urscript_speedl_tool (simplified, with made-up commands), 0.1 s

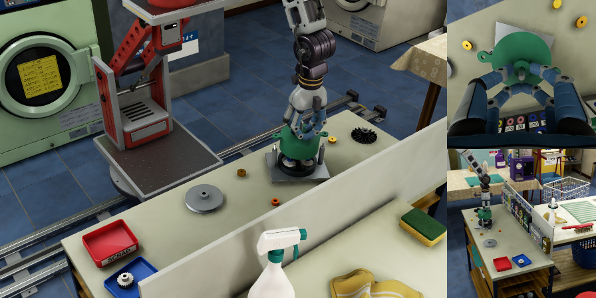R 220 772 1069, 0 100 0, 94 0 34, 22, tips 18 -18 146, 18 20 146, -18 5 141, -18 -5 141. Base. Camera 911, 0 61 79, 100 0 0

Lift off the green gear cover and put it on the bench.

speedl(in_tool([0.004, -0.001, -0.193, 0.00, 0.00, 0.00]), a=5)
rq_move(241)
set_thumb([0.000, 0.000, 0.000])
set_index([0.000, 0.000, 0.000])
set_middle([0.000, 0.000, 0.000])
set_ring([0.000, 0.000, 0.000])
set_base([0.000, 0.000, 0.00])
